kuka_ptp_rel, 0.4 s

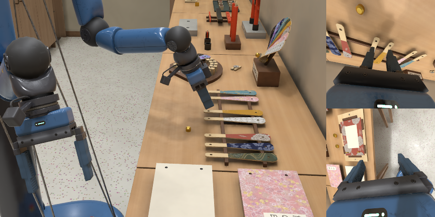R joints 43 -7 129 0 -98 -149, 355 -473 992, 31 -29 -91, -93 -30 -22, 94. L joints -19 6 96 -16 -83 39, 537 122 888, 39 15 -91, -36 93 0, 36. Torso joints 756. Base. Camera 679 -992 1435, -22 86 -46, 97 25 0

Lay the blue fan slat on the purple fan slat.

L: PTP_REL {A1 -7.95, A2 9.76, A3 -13.98, A4 -0.69, A5 2.95, A6 3.04}
